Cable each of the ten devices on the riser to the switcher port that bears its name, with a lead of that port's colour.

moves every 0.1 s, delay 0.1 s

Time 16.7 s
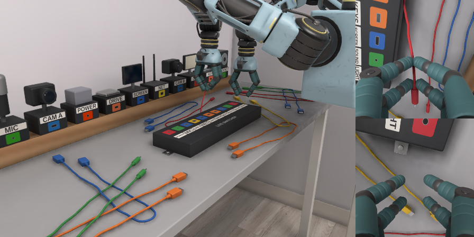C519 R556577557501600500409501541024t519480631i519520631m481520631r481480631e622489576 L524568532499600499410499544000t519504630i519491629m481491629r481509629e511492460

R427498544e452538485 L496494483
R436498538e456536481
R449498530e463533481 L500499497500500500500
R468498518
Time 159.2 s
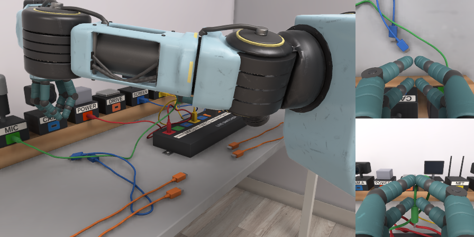C519 R502552470421490561561499579000t519495630i519507630m481509629r481492629e606519463 L433563440504600496437499422000t519506632i519491631m481493632r481507632e459514371

L560513529502499501500t500491495i500513494m500514493r500486493
L559519528t500495498i500506497m500507497r500493497
L557524527502499501500
L554529525502499501500
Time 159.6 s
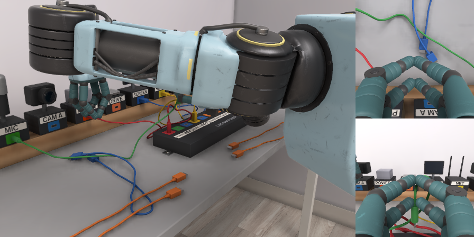C519 R502552470421490561561499579000t519495630i519507630m481509629r481492629e605519463 L449566449502600497438499422000t519504631i519493631m481494631r481506631e459514374

L543540519t500497498e505507519
L530549513502500501500e503513514
L516551506m500506497r500494497e502514510
L508546502501500501500i500505498
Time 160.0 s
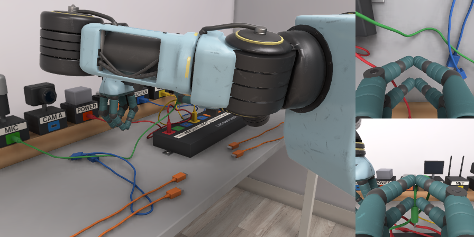C519 R502553470421490561561499579000t519495630i519507630m481509629r481492629e605519463 L463577456501600499438500421000t519504631i519492631m481494631r481506631e461516380

L503532500
Lt500485492i500523487m500523486r500477486
L501506499t500474482i500538470m500538469r500462469
Lt500468475i500544458m500544457r500456457
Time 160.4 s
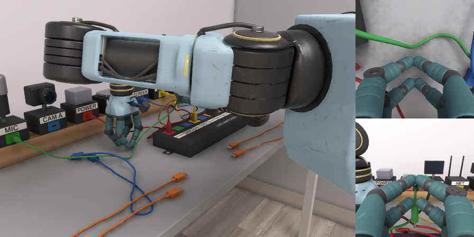C519 R502552470421490561561499579000t519495630i519507630m481509629r481492629e605519463 L464589456500600499438500421000t519504630i519493631m481495631r481506631e461520381

Lt500469476r500456458
Lt500470477m500543458r500457458
L502499499
L507499495
L514499490
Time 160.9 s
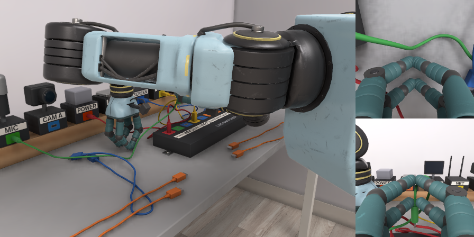C519 R502552470421490561561499579000t519495630i519507630m481509629r481492629e605519463 L465590456500600500438500421000t519502629i519493631m481496630r481504630e461520381

L520499485
L523499482
L525499480
R501500500 L525499480
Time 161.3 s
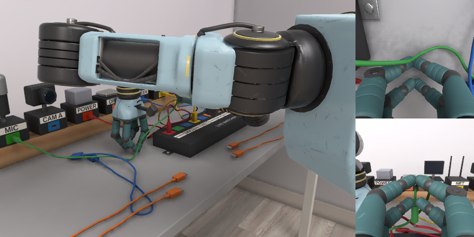C519 R502552470421490561561499579000t519495630i519507630m481509629r481492629e605519463 L470590452500600500438500421000t519502629i519493631m481496630r481504630e460520378

R501506500 L526499480
R501512500 L526499481
R500518500 L524499482
R500520500 L522499483
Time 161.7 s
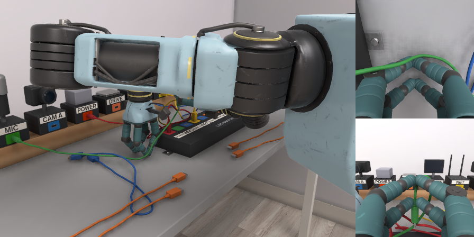C519 R502555470421489561561499579000t519495630i519507630m481509629r481492629e605520463 L478590446499600500438500421000t519502629i519493631m481496630r481504630e459520374

R500520500 L516499488
R500519500
R501514500
hold
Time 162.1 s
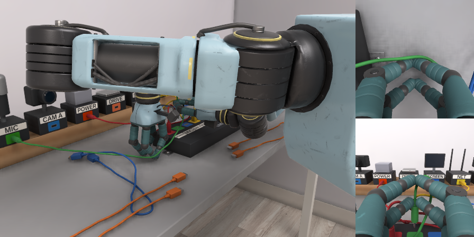C519 R501561471421489561561499579000t519495630i519507630m481509629r481492629e604524462 L482590442500600500438500421000t519502629i519493631m481496630r481504630e458520371

hold
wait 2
R503503498
R505506497
R505509497
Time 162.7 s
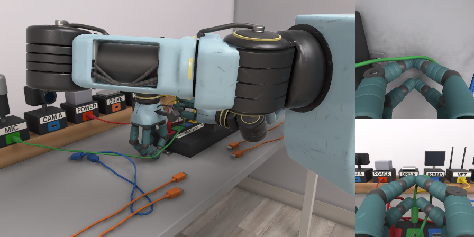C519 R501563471421489561561499579000t519495630i519507630m481509629r481492629e603526462 L482590442500600500438500421000t519502629i519493631m481496630r481504630e458520371

R503510498
R500511501
R497510502
R497508502
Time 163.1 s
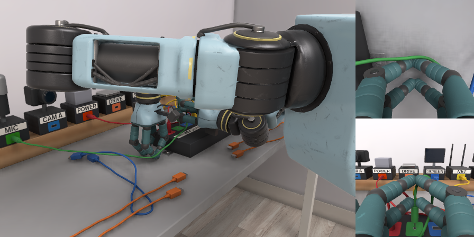C519 R502566470421489561561499579000t519495630i519507630m481509629r481492629e603528462 L482590442500600500438500421000t519502629i519493631m481496630r481504630e458520371

R499507501
R501507500
R502506499
R502505499
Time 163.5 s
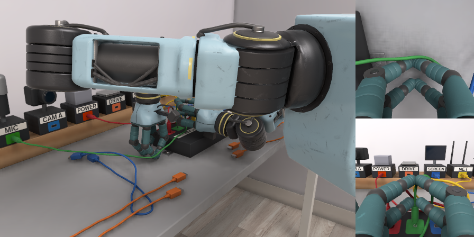C519 R501568471421489561561499579000t519495630i519507630m481509629r481492629e602530461 L482590442500600500438500421000t519502629i519493631m481496630r481504630e458520371

hold
hold
hold
R502504500
R502507500
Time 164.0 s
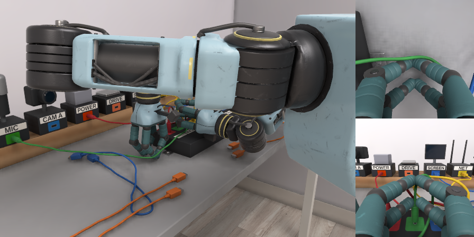C519 R501569471421489561561499579000t519495630i519507630m481509629r481492629e602530461 L482590442500600500438500421000t519502629i519493631m481496630r481504630e458520372

R501509500
R501510500
R501510499
R502510499
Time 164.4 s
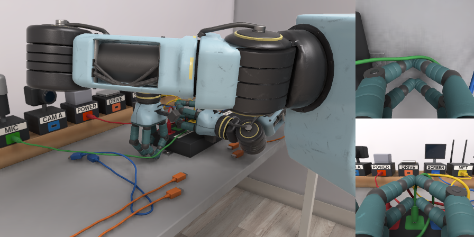C519 R501570471421488561561499579000t519495630i519507630m481509629r481491629e601531461 L483590442500600500438500421000t519502629i519493631m481496630r481504630e458520372

hold
R501506500
hold
hold
R501503500t500486501i500512501m500512502r500488502 L490493508e501494503
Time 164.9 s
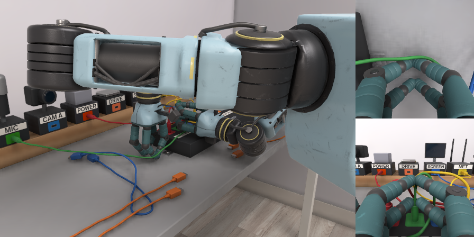C519 R502571471422488561561499579000t519495630i519507630m481509629r481491629e601532460 L483590442500600500438500421000t519502629i519493631m481496630r481504630e458520372

R501500500m500514503r500486502 L481485514
R501499500t500488501m500515503r500485502 L479471514
Rm500511502r500493501 L484460508
R505497496t500497500i500502500r500499500 L492451500
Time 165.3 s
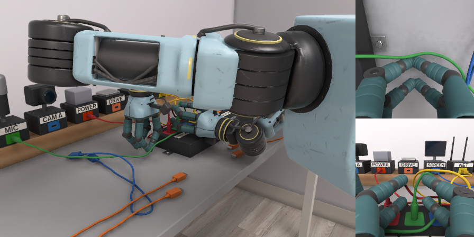C519 R501572471421490561561499579020t519482631i519518631m481522632r481478631e602532461 L477583446500600500438500421000t519502629i519493631m481496630r481504630e458518373

R509498493t500497500r500503500 L495449496
R513500490m500501500 L497453496
R517501488 L498461497
R521499484i500502500m500498499 L499473498
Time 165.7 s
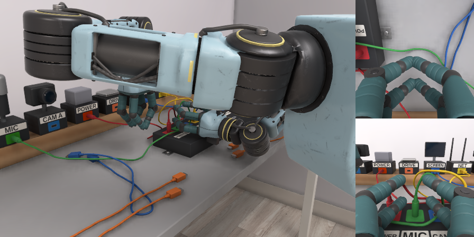C519 R504571469421490561561499579022t519480631i519518631m481525632r481480631e602531461 L475570445500600500438500421000t519502629i519493631m481496630r481504630e458515371

R523496482i500501500m500496499e507496504
R518495486t500501500m500495499e504493503 Lt500473479i500541462m500541461r500459462
Re503496502 L502498499t500478485i500536472m500535471r500465471
R505498497 Lt500484489i500528479m500528479r500472479
